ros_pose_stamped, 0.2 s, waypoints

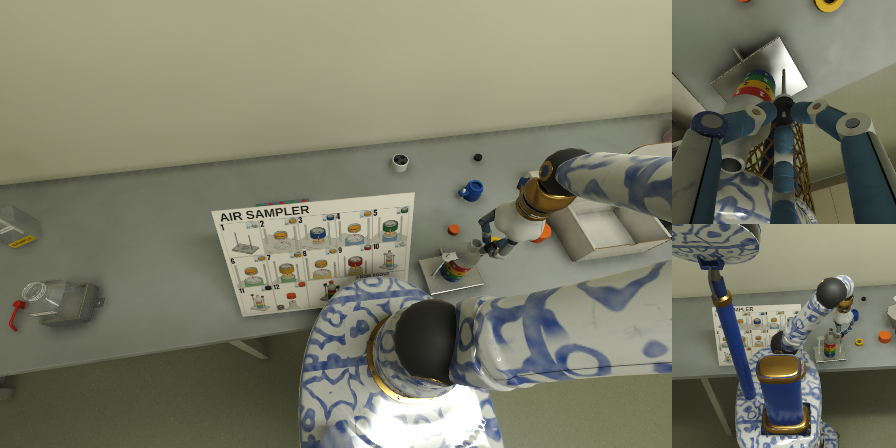R 269 -245 165, 0 0 -100, -83 -56 0, 16, tips 0 -16 147, 13 8 146, -14 7 146. Base. Head -6 60. Camera 6 144 781, 50 -5 -87, -10 -99 0
pose: {position: {x: 0.2693, y: -0.2445, z: 0.1652}, orientation: {x: -0.882, y: 0.472, z: -0.001, w: 0.001}}
gripper: {position: 0.0155}
thumb: {thumb_x: 0.0000, thumb_y: -0.0161, thumb_z: 0.1468}
index: {index_x: 0.0133, index_y: 0.0079, index_z: 0.1465}
middle: {middle_x: -0.0140, middle_y: 0.0074, middle_z: 0.1464}
base: {forward: 0.0000, left: 0.0000, turn_left: 0.000}
head: {pan: -0.104, tilt: 1.049}

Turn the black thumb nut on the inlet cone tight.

pose: {position: {x: 0.2693, y: -0.2445, z: 0.1630}, orientation: {x: -0.972, y: 0.236, z: -0.001, w: 0.001}}
gripper: {position: 0.0160}
thumb: {thumb_x: 0.0000, thumb_y: -0.0165, thumb_z: 0.1462}
index: {index_x: 0.0142, index_y: 0.0079, index_z: 0.1464}
middle: {middle_x: -0.0140, middle_y: 0.0086, middle_z: 0.1465}
